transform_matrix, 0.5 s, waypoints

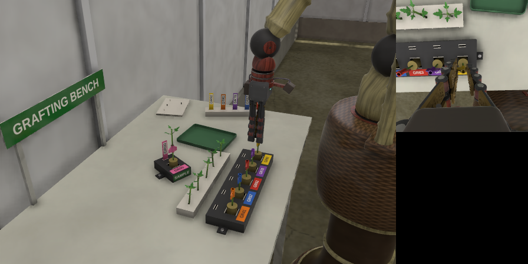R 297 322 112, 0 3 -100, 30 -95 -3, 18. Base. Camera -208 1210 669, 56 -68 -48, -77 -63 -1
matrix: 0.954 0.299 0.005 0.297 0.299 -0.954 0.032 0.322 0.014 -0.029 -0.999 0.112; gripper: 0.018
base: 0.000 0.000 0.000

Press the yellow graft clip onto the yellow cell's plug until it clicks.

matrix: 0.954 0.299 0.005 0.301 0.299 -0.954 0.032 0.325 0.015 -0.029 -0.999 0.128
